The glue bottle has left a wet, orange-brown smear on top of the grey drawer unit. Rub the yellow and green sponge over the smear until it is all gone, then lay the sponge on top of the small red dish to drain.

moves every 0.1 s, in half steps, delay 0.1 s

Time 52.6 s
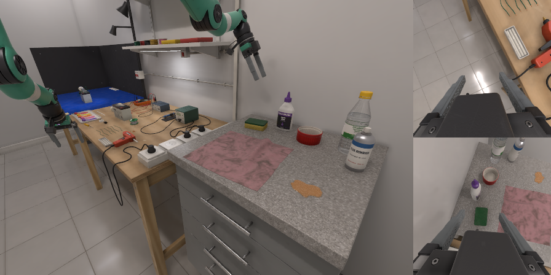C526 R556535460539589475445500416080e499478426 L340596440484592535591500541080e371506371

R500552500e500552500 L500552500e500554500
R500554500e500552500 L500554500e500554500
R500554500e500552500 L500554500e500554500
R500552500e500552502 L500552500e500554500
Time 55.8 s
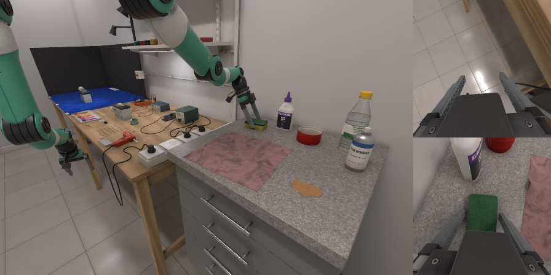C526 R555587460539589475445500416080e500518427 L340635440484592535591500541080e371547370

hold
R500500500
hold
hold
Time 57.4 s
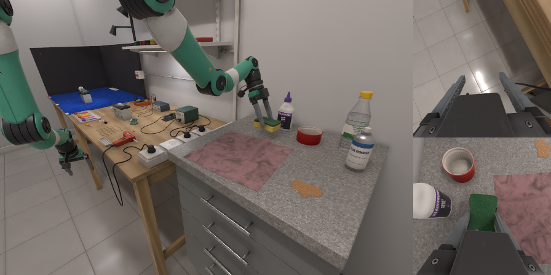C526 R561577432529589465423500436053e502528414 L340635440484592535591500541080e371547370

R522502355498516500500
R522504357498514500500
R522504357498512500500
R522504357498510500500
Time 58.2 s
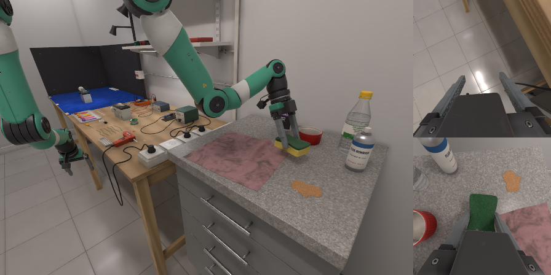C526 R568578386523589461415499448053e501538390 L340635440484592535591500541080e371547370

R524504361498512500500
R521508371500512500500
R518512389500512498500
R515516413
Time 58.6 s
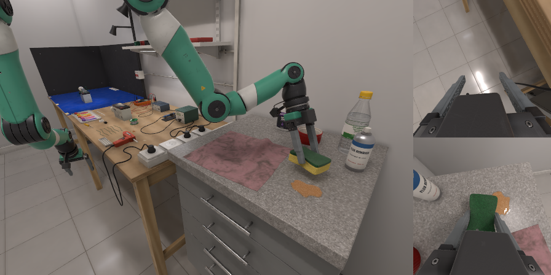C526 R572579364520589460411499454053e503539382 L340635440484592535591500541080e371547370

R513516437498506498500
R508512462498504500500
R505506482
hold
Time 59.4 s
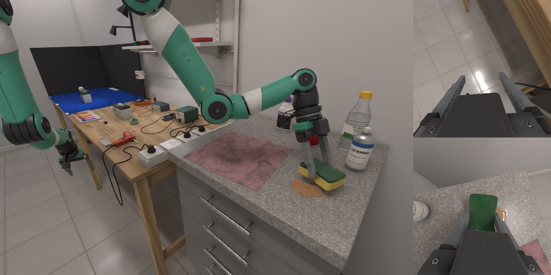C526 R575582354519589458410500457053e504538377 L340635440484592535591500541080e371547370

R500544502
R498536500 L500500500
R485522487500498500500
R466512470
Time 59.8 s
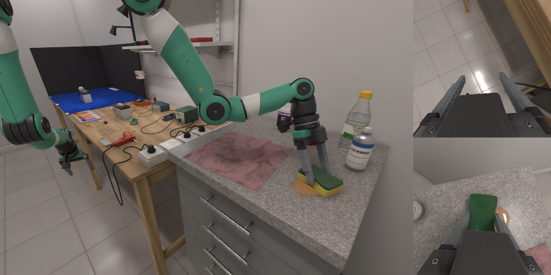C526 R574587354520589458410500457053e503539377 L340635440484592535591500541080e371547370

R434506456
R409504449
R404504459
R417504475
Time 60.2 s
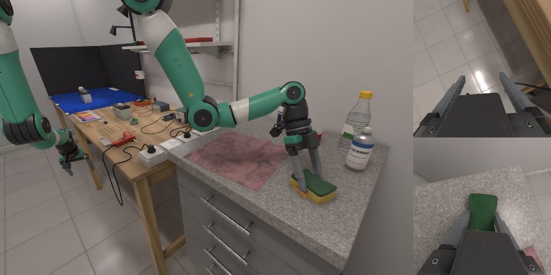C526 R565588347521589459410501456053e495542375 L341635440484592535591500541080e371547370

R458504502
R501504524
R550502541
R581502550
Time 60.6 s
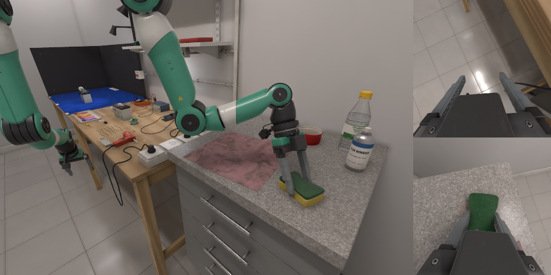C526 R559588347520588458410500456053e487545375 L340635439484592535591500541080e371547370

R592500543
R581500526
R538500500
R495502476
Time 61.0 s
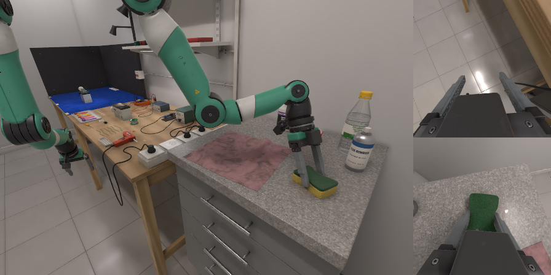C526 R572588353520589458410499457053e500541377 L340635440484592535591500541080e371547370

R446502459
R415504451
R404504459
R417502475
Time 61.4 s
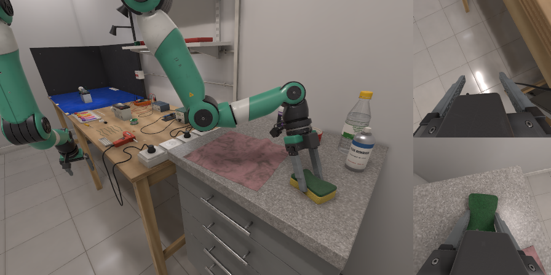C526 R565588347521589459410501456053e495542375 L341635440484592535591500541080e371547370

R456502500
R501502522
R548502541
R581502550
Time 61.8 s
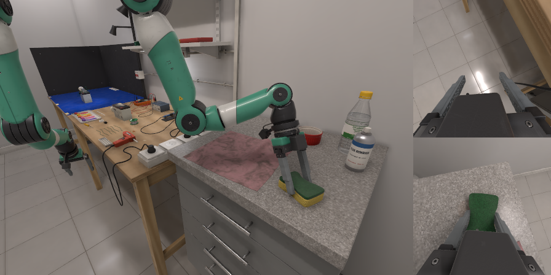C526 R559588347520589458410500456053e487545375 L340635439484592535591500541080e371547370

R592502543
R582498531
R559488527502496498500
R540474534502490498500
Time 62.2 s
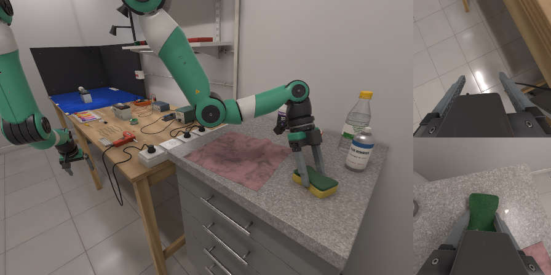C526 R572588353520589458410499457053e500540377 L340635440484592535591500541080e371547370

R531458552502484498500
R528448568500480500500
R530448580500478500500
R531452584500480500500
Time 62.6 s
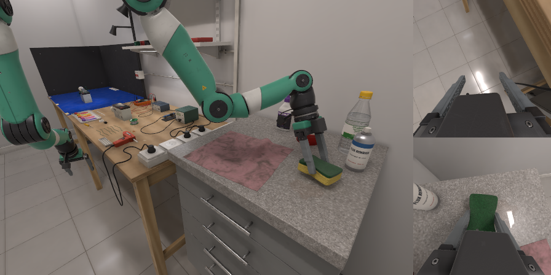C526 R578582362524589460414500449053e505538380 L340635440484592535591500541080e371547370

R530462580500482500500
R524470567500486500500
R518482545500490500500
hold
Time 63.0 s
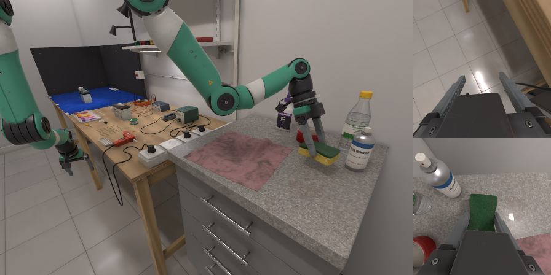C526 R582576374527589462419500441053e509535385 L340635440484592535591500541080e371547370

hold
hold
hold
R507492522502492500500
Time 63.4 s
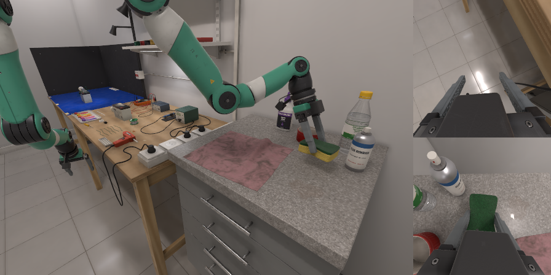C526 R583575376528589463420500440053e510534386 L340635440484592535591500541080e371547370

R517486547502486500500
R528480580500480500500
R536478602500478500500
R542480614500478500500
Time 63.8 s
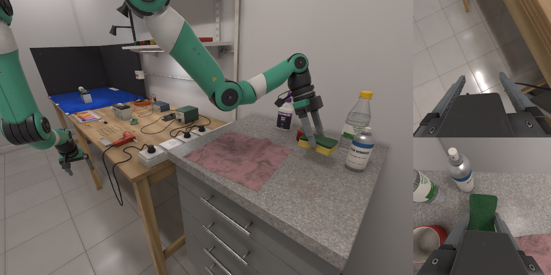C526 R586573384530589465425500434053e511533388 L340635440484592535591500541080e371547370

R546484621500478500500
R547490623500476500500
R548494621502472500500
R542498610502472500500
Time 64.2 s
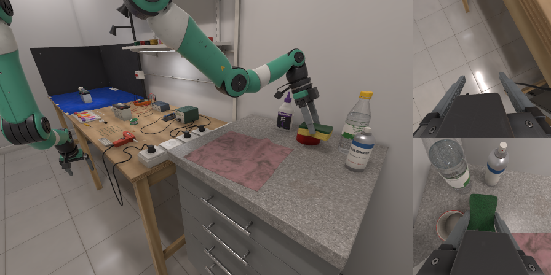C526 R593571403534589469434499425053e517525397 L340635440484592535591500541080e371547370

R535500594502472500500
R524502573502476500500
R515502555502482500500
R508502534
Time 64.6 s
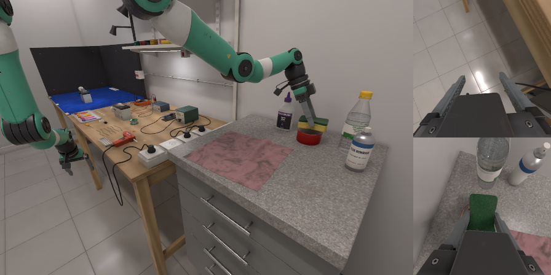C526 R598570418538589475445500416053e522516405 L340635440484592535591500541080e371547370

R503502516500494498500
hold
hold
R500500500500500500500
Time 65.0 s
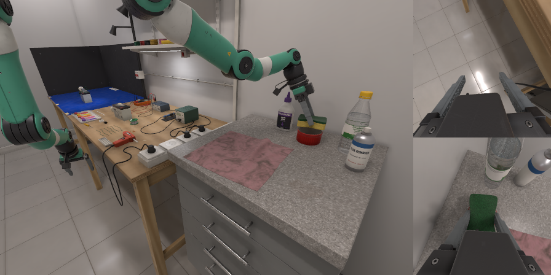C526 R599571421540589476448500414053e522514407 L340635440484592535591500541080e371547370

hold
hold
hold
R500514500
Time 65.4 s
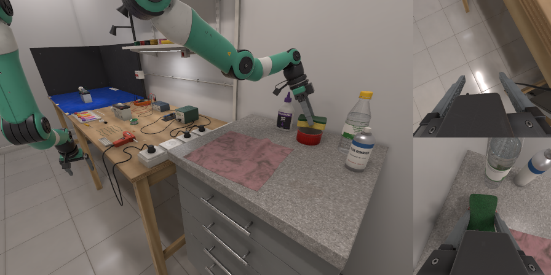C526 R599571421540589476448500414053e522514407 L340635440484592535591500541080e371547370

R500524498
R500530498
R500524498
R500518500
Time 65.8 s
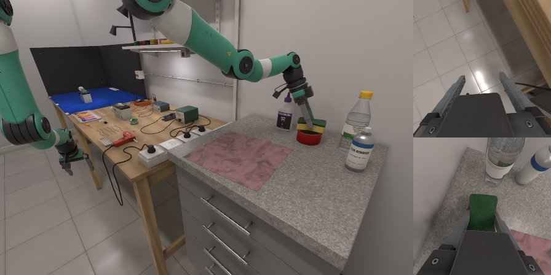C526 R599574421539589476448500414053e522514407 L340635440484592535591500541080e371547370

R500510500500500500523
R500506500
hold
hold
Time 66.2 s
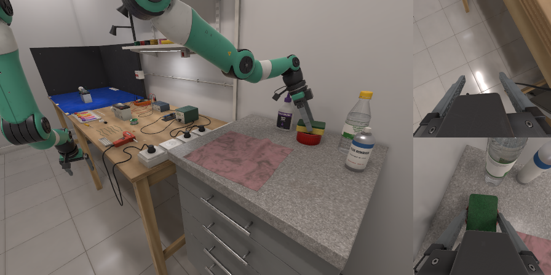C526 R599576421540589476448500414076e522514407 L340635440484592535591500541080e371547370

hold
hold
R500476500
R498452498
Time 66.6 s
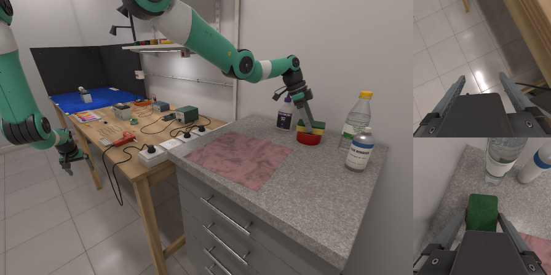C526 R599576421540589476448500414076e522514407 L340635440484592535591500541080e371547370

R499426490500498500500
R495414476
R491408453
R486410431
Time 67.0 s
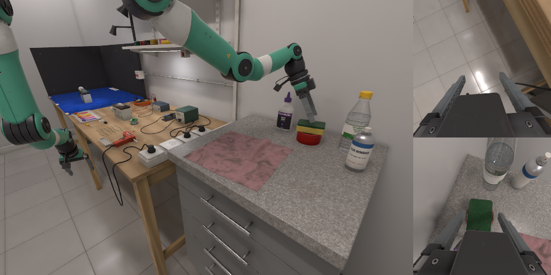C526 R599565419540589477449500414076e522516406 L340635440484592535591500541080e371547370

R484422419
R484438417
R486458431
R489474447
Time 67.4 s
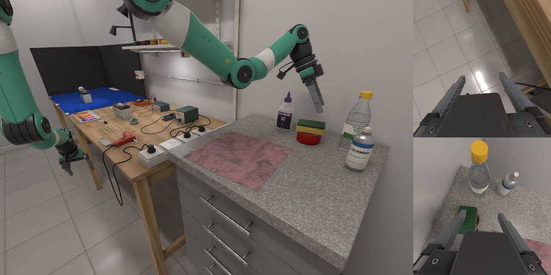C526 R596552407540589477449501414076e521519400 L340635440484592535591500541080e371547370

R494488468
R497494484
hold
hold
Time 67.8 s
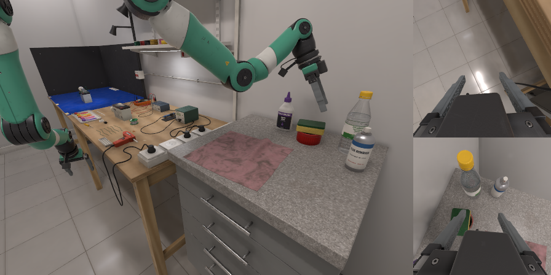C526 R595550401540589477449500414076e521521397 L340635440484592535591500541080e371547370

hold
hold
hold
hold
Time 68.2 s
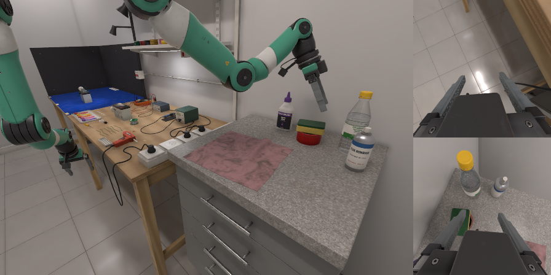C526 R595550401540589477449500414076e521521397 L340635440484592535591500541080e371547370

hold
hold
hold
hold
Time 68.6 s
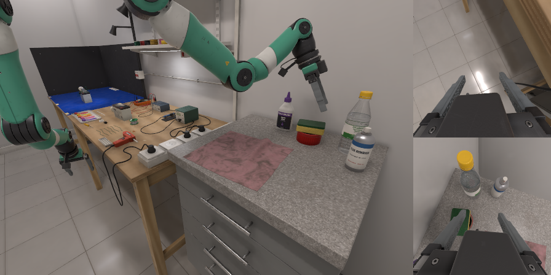C526 R595550401540589477449500414076e521521397 L340635440484592535591500541080e371547370

hold
hold
hold
hold
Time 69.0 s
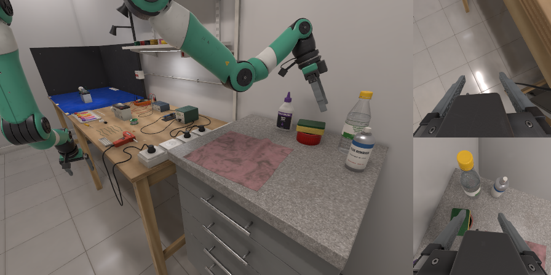C526 R595550401540589477449500414076e521521397 L340635440484592535591500541080e371547370

hold
hold
hold
hold
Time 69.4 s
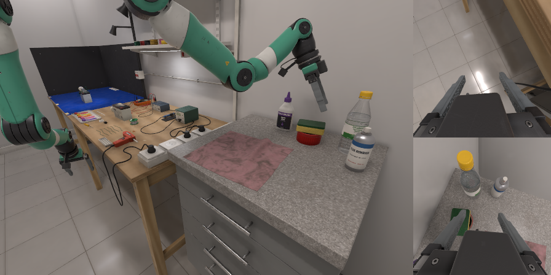C526 R595550401540589477449500414076e521521397 L340635440484592535591500541080e371547370

done
